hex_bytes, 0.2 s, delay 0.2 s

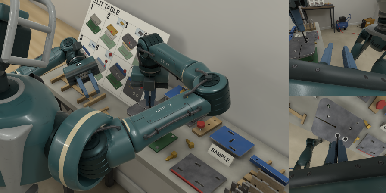R 18 904 1112, 0 100 1, 99 0 -11, 4. L -171 905 1164, 42 23 -88, -90 23 -37, 26. Base. Camera 1070, 0 62 78, 100 0 0

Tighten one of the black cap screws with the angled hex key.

7F77FF80C7F180C963FF9800800800800800800C28800800800
